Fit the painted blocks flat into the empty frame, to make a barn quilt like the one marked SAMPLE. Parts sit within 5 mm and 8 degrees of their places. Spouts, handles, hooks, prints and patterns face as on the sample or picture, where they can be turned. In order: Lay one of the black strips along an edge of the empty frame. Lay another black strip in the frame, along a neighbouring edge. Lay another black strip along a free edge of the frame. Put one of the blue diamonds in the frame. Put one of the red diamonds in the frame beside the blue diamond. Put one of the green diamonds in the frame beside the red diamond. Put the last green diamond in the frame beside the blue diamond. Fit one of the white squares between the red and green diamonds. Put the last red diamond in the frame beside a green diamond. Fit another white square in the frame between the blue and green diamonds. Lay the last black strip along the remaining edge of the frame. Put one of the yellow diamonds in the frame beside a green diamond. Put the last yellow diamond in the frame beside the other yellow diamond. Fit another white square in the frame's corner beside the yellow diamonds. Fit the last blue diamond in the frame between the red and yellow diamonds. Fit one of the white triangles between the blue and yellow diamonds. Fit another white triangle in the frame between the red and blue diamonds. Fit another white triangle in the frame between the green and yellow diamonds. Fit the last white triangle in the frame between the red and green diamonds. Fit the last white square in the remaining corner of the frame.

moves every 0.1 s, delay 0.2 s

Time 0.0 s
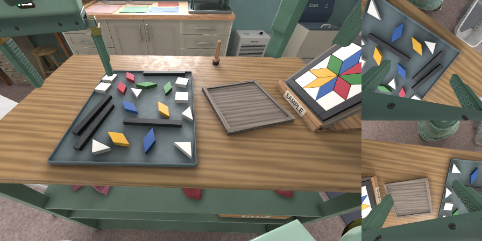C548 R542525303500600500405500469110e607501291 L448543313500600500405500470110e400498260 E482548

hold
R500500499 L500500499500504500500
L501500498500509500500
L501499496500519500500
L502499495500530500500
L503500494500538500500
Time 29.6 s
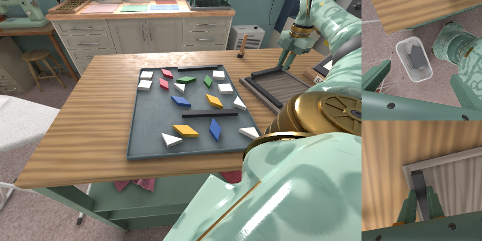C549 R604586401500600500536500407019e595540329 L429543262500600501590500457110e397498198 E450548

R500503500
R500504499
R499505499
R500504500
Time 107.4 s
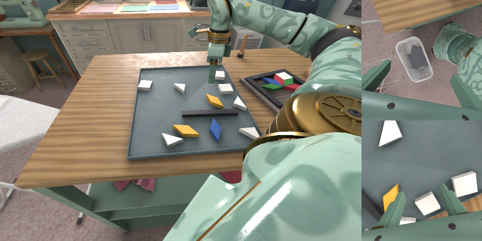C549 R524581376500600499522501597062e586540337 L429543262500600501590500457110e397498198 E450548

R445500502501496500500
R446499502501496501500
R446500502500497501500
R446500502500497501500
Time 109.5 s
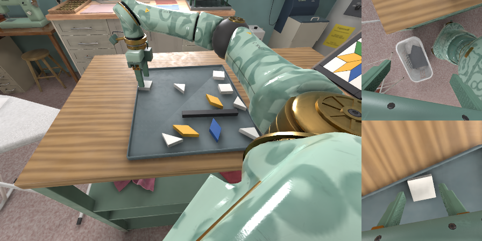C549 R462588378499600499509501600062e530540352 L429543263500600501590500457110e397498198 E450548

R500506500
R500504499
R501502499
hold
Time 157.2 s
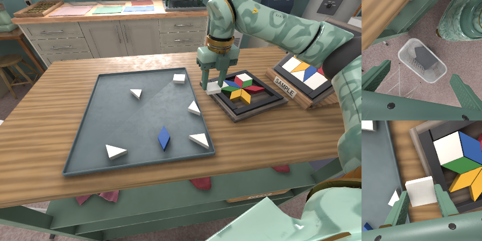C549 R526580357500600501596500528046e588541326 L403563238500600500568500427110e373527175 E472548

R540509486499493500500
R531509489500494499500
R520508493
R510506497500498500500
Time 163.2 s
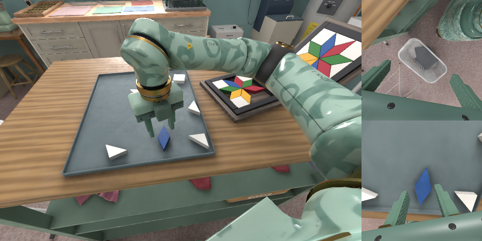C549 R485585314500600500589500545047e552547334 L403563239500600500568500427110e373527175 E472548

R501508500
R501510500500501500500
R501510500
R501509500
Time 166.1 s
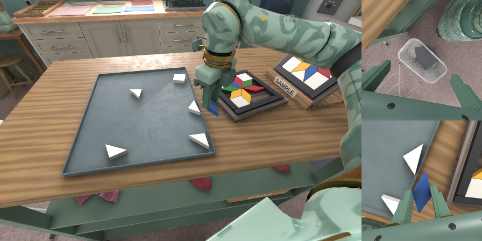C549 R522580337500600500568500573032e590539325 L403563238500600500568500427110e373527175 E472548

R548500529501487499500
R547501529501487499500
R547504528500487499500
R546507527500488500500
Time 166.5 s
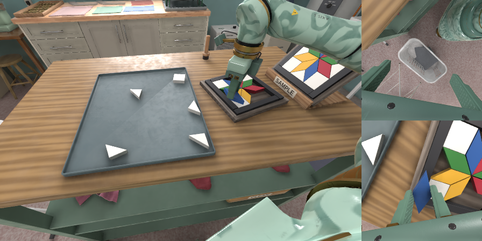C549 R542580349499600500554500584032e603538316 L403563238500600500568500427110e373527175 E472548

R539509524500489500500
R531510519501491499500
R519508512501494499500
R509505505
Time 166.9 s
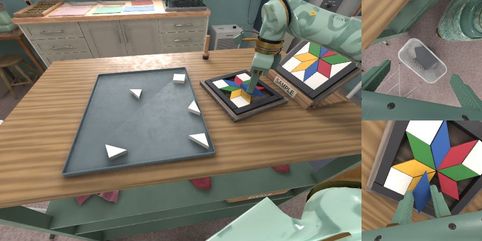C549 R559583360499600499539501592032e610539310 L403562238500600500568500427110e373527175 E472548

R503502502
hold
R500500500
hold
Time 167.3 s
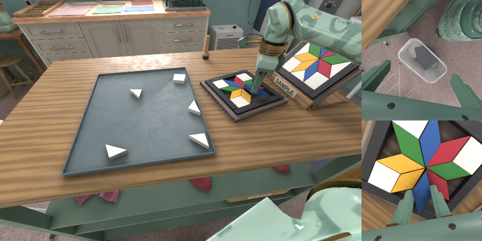C549 R563585362500600500536500593032e611539308 L403563238500600500568500427110e373527175 E472548

hold
R500501499
R500502499
R500503499500499500500
R500503500
R500504500
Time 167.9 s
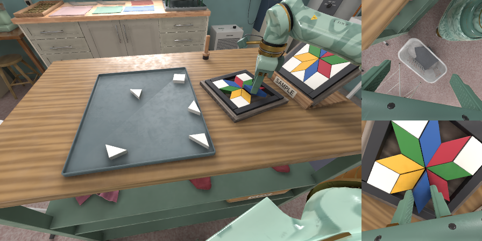C549 R563585362500600500536500593032e611540308 L403563238500600500568500427110e373527175 E472548

R500504500
R500504499
R500504499
R500503499
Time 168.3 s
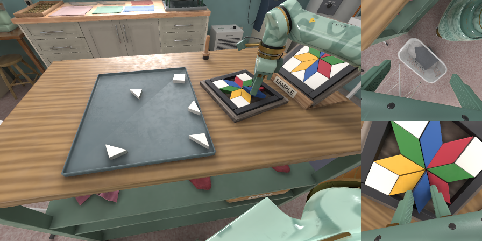C549 R563587362500600500535500594032e611540308 L403563238500600500568500427110e373527175 E472548

R500502500
R500502500
hold
hold
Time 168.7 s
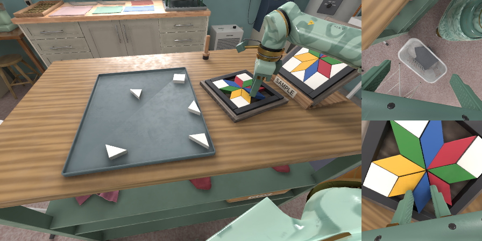C549 R563589362500600500535500594032e611540308 L403563238500600500568500427110e373527175 E472548

hold
R500500500500500500510
R500500500500500500505
hold
hold
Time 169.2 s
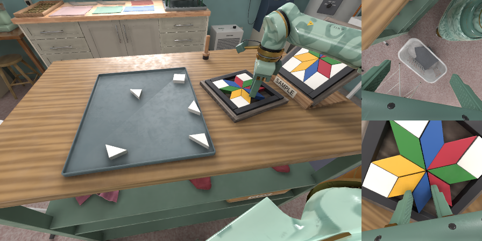C549 R563589362500600500535500594042e611540308 L403563238500600500568500427110e373527175 E472548

R501496499
R500488499
R497483497500501500500
R492483492
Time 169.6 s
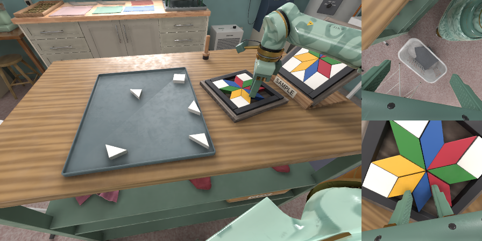C549 R563589362500600500535500594037e611540308 L403563238500600500568500427110e373527175 E472548

R483487483500502500510
R472491474500504500500
R464495466500505500500
R460497461500506500500
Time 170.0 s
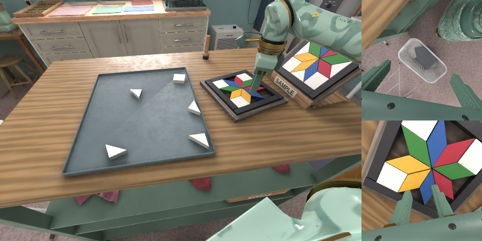C549 R559582359500600500536500593039e611539309 L403563238500600500568500427110e373527175 E472548

R459499459500506500500
R458500459499506501500
R458500460499506501500e482498517
R458500460499506501500
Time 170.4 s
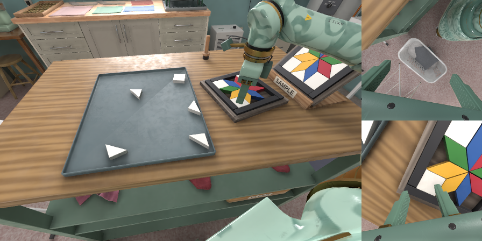C549 R544581344501600501544499590047e608539312 L403563238500600500568500427110e373527175 E472548

R458501460500506500500
R458504459500506500500
R462505463499505501500
R469506469499505501500
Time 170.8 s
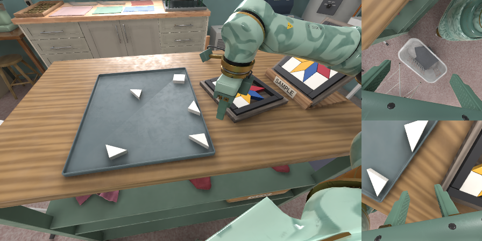C549 R529581329500600501550499586047e598539320 L403563239500600500568500427110e373527176 E472548

R478506478
R487505487
R494503494
R498501498500501500500
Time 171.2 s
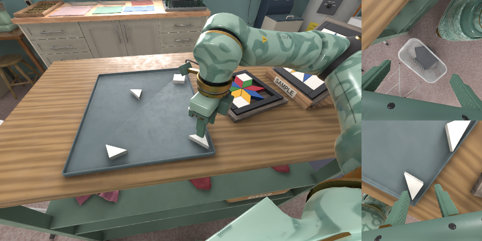C549 R514584314500600501557499582047e584542328 L403563239500600500568500427110e373527176 E472548

hold
hold
hold
R501502500
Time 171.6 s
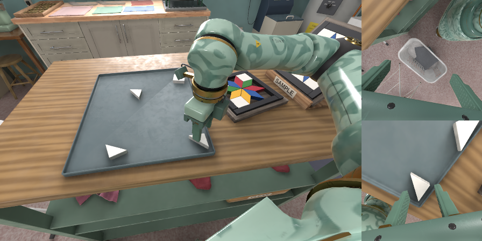C549 R512585313500600501558499582047e582542329 L403563239500600500568500427110e373527175 E472548

R501505500
R501509500
R500510500
R500510500
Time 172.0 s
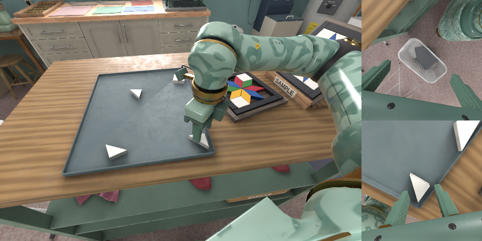C549 R512586313500600500558499582047e582543329 L403563239500600500568500427110e373527175 E472548

R500509500500500501500
R501507499
R500504499
hold
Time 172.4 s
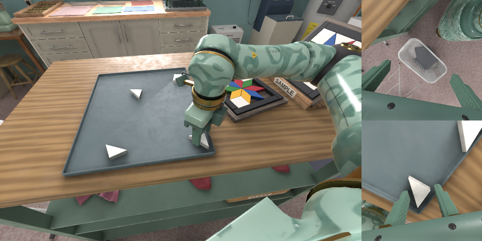C549 R513591313500600500558500582047e583545328 L403563239500600500568500427110e373527175 E472548

R500500500
R501500500500500500460
R501500500500500500460
R500500499500500500465
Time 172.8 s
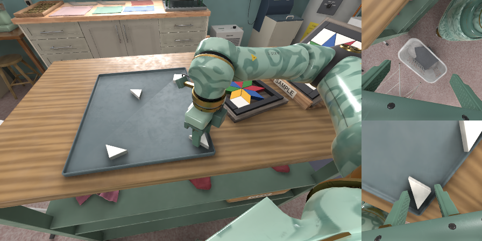C549 R512591313499600500558500582047e583546328 L403563239500600500568500427110e373527175 E472548

hold
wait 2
R500489500
R501478501500499500500
R504474503500497500500
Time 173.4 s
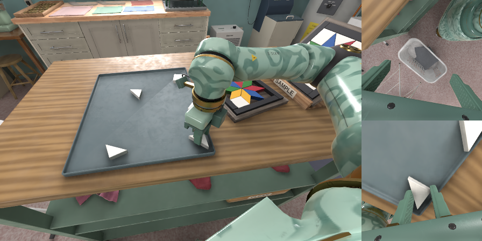C549 R512591313499600500558500582031e583546328 L403563239500600500568500427110e373527175 E472548

R509478507500495500500
R517484513500490500500
R524490519500486500500
R529495523500483499500
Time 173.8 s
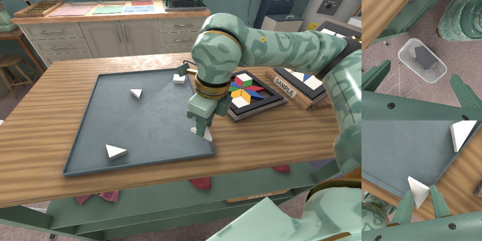C549 R514582315499600500554500584031e585541328 L403563239500600500568500427110e373527176 E472548

R531498524500482499500
R531499525500482500500
R531500525500482500500
R531500525500482500500
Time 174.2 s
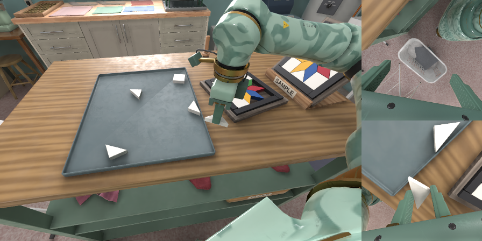C549 R525580323500600500534500594031e596538321 L403563238500600500568500427110e373527175 E472548

R531500524500482499500
R531500524501482499500
R531500524501481500500
R531500525500481500500
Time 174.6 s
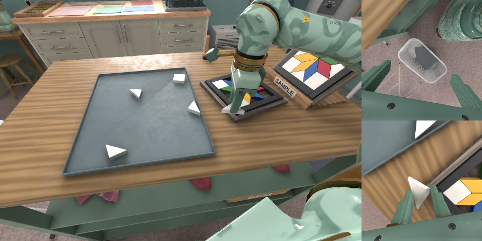C549 R536580333499600499512501599031e606538313 L403563238500600500568500427110e373527175 E472548

R530501525500482499500
R530504524500482499500
R529507523500482500500
R525509519500485500500
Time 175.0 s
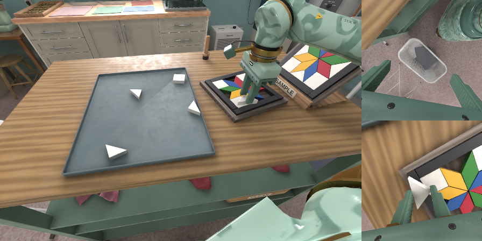C549 R550580345500600499483500598031e611538308 L403563239500600500568500427110e373527175 E472548

R520509515501488500500
R512507510501492499500
R506505505
R502503502500499500500
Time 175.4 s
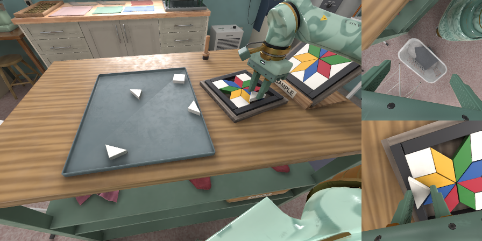C549 R560583352499600499464500593031e614539305 L403563238500600500568500427110e373527175 E472548

hold
hold
hold
R500500500
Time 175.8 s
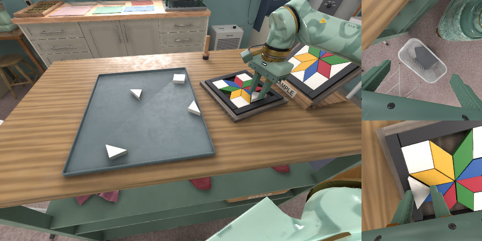C549 R562585355500600500458500591031e614540305 L403563239500600500568500427110e373527175 E472548

R500501500500499500500
R500502500
R500503500
R500504500
R500505500
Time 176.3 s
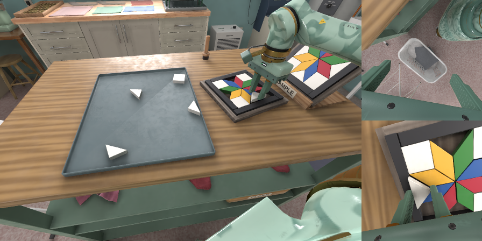C549 R562586355500600500458500591031e614540305 L403563239500600500568500427110e373527175 E472548

R500505499
R501505499
R501504500
R500503500
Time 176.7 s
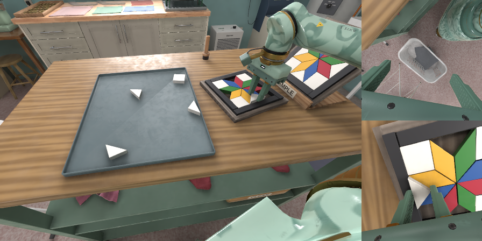C549 R562588355500600500458500591031e614540305 L403563239500600500568500427110e373527175 E472548

hold
hold
hold
R501500500500500500510
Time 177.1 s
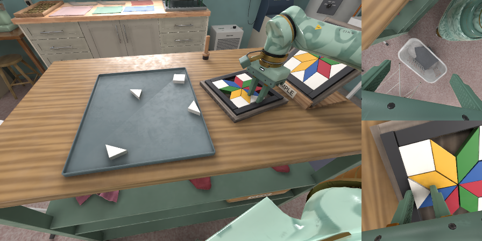C549 R562589355500600500458500591031e614540304 L403563239500600500568500427110e373527175 E472548

R501500500500500500506
hold
hold
R500496499
R500489499
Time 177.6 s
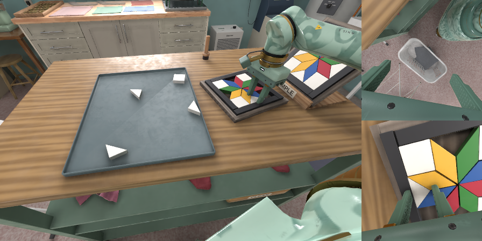C549 R562589355500600500458500591037e614540304 L403563239500600500568500427110e373527175 E472548

R496484498
R489483495500502500500
R477486489500504500510
R464491483501507500500
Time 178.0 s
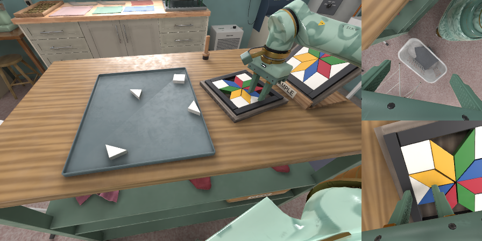C549 R562586354500600500458500591037e614540305 L403563239500600500568500427110e373527175 E472548

R454495477500508500500
R448498475500509500500e478495523
R446499474500510500500
R446499474500510500500
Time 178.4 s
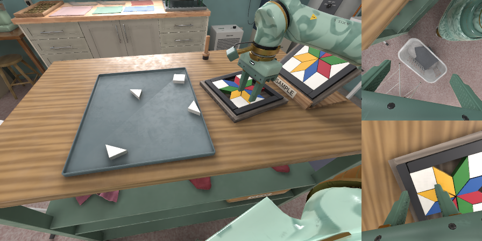C549 R549581348500600500466500594047e609539310 L403563239500600500568500427110e373527176 E472548

R447500473500510501500
R447500473500510501500
R446500473500510501500
R446500473500509501500
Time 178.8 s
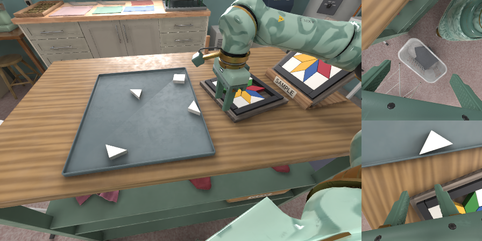C549 R527581337501600501479500598047e596537321 L403563238500600500568500427110e373527176 E472548

R446500473500509501500
R446500474500510500500
R446499474500510500500
R446500474500510501500
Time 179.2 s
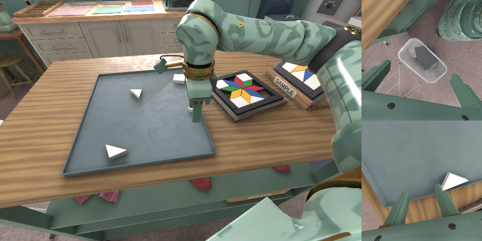C549 R505581326500600501493499600047e576538331 L403563238500600500568500427110e373527175 E472548

R446500473500510501500
R446501474500510501500
R447502474500509501500
R447504474500509501500e444508489
